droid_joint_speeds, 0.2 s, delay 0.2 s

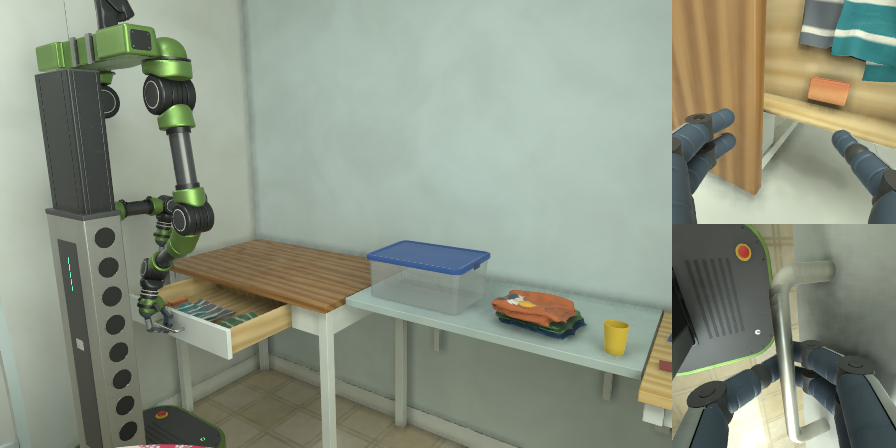R joints -87 -17 75 22 -61 77, 106 -22 684, 36 -1 -93, 93 -1 36, 0, tips 0 -3 139, 12 2 142, -12 2 142. L joints -4 -22 112 -2 -106 5, 341 221 867, 41 7 -91, -91 1 -41, 84, tips 0 51 146, 12 -50 147, -12 -50 147. Torso joints 759. Base. Camera -821 -1552 1400, 77 60 -20, 61 -79 -2

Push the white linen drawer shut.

[0.06, 0.01, -0.03, -0.03, 0.00, -0.05, 1.00, 0.000, 0.000, 0.000, 0.000, 0.000, 0.000, 0.000, 0.000, 0.000, 0.00, 0.00, 0.00, 0.00, 0.00, 0.00, 0.33, 0.000, 0.000, 0.000, 0.000, 0.000, 0.000, 0.000, 0.000, 0.000, 0.000, 0.000, 0.000, 0.00]
